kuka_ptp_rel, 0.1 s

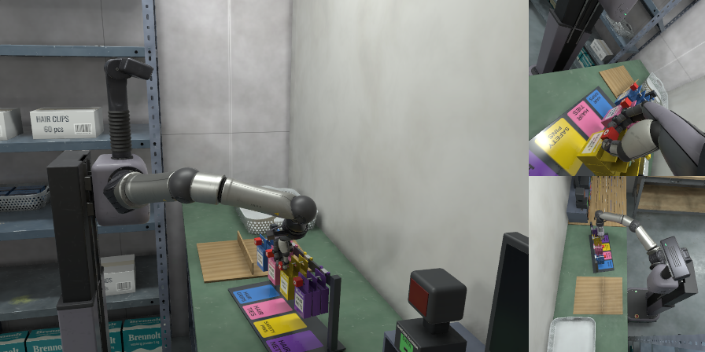R joints 121 51 27 47 -20 -95 -120, 485 -406 195, 1 -5 -100, -14 99 -5, 15, tips 12 26 105, 20 53 105, 5 54 105, -8 36 47. Torso joints 822. Base. Camera 205 -1437 721, 21 94 -26, 98 -21 1

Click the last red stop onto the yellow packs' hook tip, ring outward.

PTP_REL {A1 2.29, A2 0.33, A3 -0.48, A4 0.80, A5 -0.58, A6 -1.01, A7 0.93}
GRIP(19.9)
SET_thumb({thumb_x 0.7, thumb_y -1.8, thumb_z 0.1})
SET_index({index_x 0.1, index_y 1.6, index_z -0.1})
SET_middle({middle_x -0.1, middle_y 1.6, middle_z 0.1})
